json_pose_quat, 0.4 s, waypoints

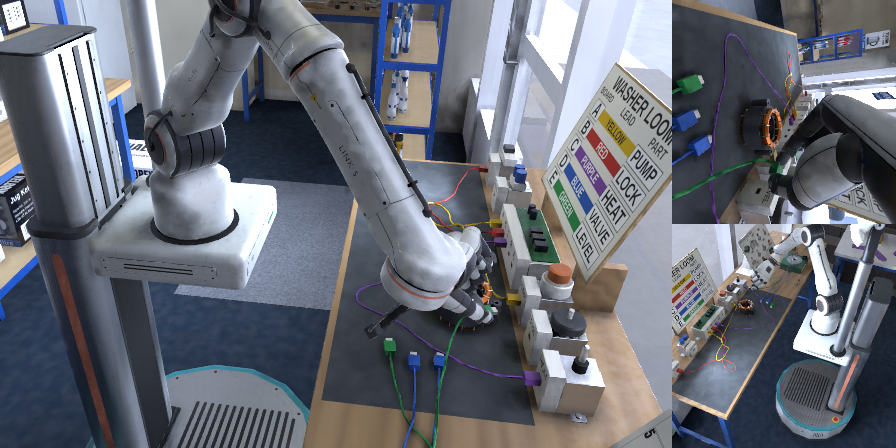R 597 -165 972, 64 22 -74, -26 96 6, 4, tips 20 48 176, 22 83 177, 9 64 89, -14 60 80, -32 59 72. Base. Camera 433 -894 1555, -9 85 -52, 99 12 3
{"arm": {"position": [0.597, -0.165, 0.972], "rotation": [0.356, -0.111, 0.925, 0.074], "gripper": 0.004, "thumb": [0.020, 0.048, 0.176], "index": [0.022, 0.083, 0.177], "middle": [0.009, 0.064, 0.089], "ring": [-0.014, 0.060, 0.080], "little": [-0.032, 0.059, 0.072]}, "base": [0.000, 0.000, 0.000]}

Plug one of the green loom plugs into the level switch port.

{"arm": {"position": [0.636, -0.136, 0.953], "rotation": [0.366, 0.000, 0.930, 0.028], "gripper": 0.000, "thumb": [0.024, 0.074, 0.167], "index": [0.027, 0.058, 0.168], "middle": [0.009, 0.063, 0.089], "ring": [-0.015, 0.061, 0.079], "little": [-0.031, 0.059, 0.072]}}
